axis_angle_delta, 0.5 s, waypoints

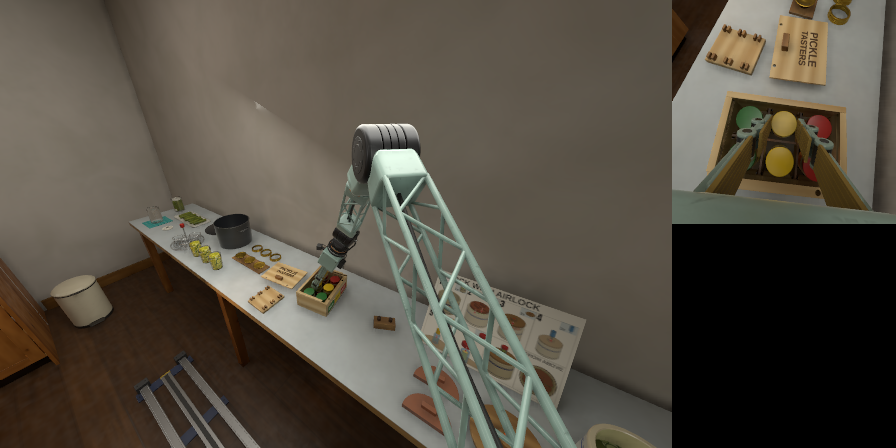R 933 296 80, 19 38 -91, 89 -46 0, 48. Base. Head 0 27. Camera 72 210 830, 89 0 -45, 0 -100 0

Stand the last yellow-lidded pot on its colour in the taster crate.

position: 0.0 0.0 0.9; rotation: -0.98 0.13 0.17 0.2; gripper: 6.3
